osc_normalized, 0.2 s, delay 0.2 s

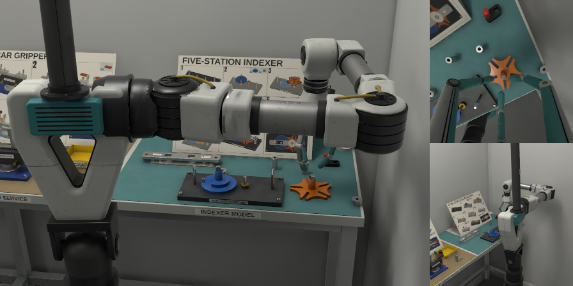R 300 -532 83, -1 1 -100, -94 -35 0, 37, tips 0 -25 199, 22 13 200, -22 12 200. Base. Camera -999 -286 766, 90 0 -43, -1 -100 -2

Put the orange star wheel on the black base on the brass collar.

[0.000, 0.000, 0.000, 0.000, 0.000, 0.000, 0.57, 0.000, 0.000, 0.000, 0.000, 0.000, 0.000, 0.000, 0.000, 0.000, 0.000, 0.000, 0.000]
